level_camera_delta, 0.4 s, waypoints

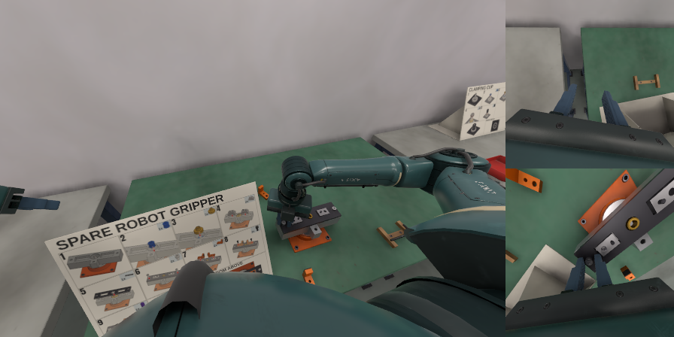R 98 474 270, 0 100 0, 97 0 -24, 19. L -488 323 225, 1 87 49, 100 -1 0, 48. Base. Head -17 43. Camera 1427, 0 68 73, 100 0 0

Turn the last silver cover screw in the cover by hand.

R500500500500406501500 B500500500
